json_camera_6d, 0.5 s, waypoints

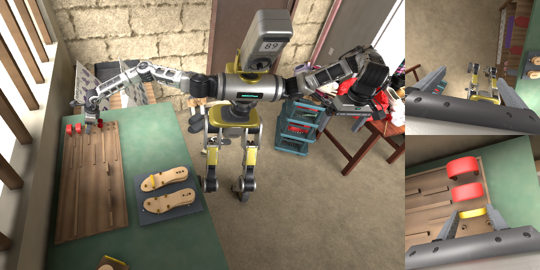R -623 -42 1331, -41 70 58, -30 -71 64, 58. L 460 -24 833, -7 69 72, -100 -2 -7, 110. Base. Camera 1787, 6 -69 -72
{"right": {"position": [-0.623, -0.042, 1.331], "rotation": [-0.861, -0.095, -0.500, -0.295, -0.707, 0.643], "gripper": 0.058}, "left": {"position": [0.460, -0.024, 0.833], "rotation": [0.039, 0.726, -0.686, -0.997, -0.017, -0.074], "gripper": 0.110}, "base": [0.000, 0.000, 0.000]}

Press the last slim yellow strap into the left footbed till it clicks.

{"right": {"position": [-0.618, -0.050, 1.315], "rotation": [-0.861, -0.095, -0.501, -0.296, -0.707, 0.642], "gripper": 0.048}, "left": {"position": [0.460, -0.024, 0.833], "rotation": [0.039, 0.726, -0.686, -0.997, -0.017, -0.074], "gripper": 0.110}, "base": [0.000, 0.000, 0.000]}
